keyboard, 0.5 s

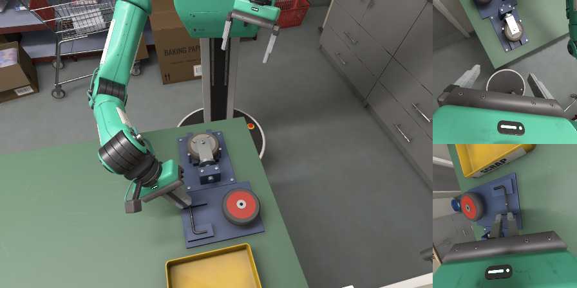R -80 609 272, 52 84 -14, -85 49 -18, 13. L 81 415 624, -22 92 -34, -91 -7 40, 110. Base. Camera 673, 0 80 60, 100 -1 0

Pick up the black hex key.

R> d7 f24 s7 i1 l1
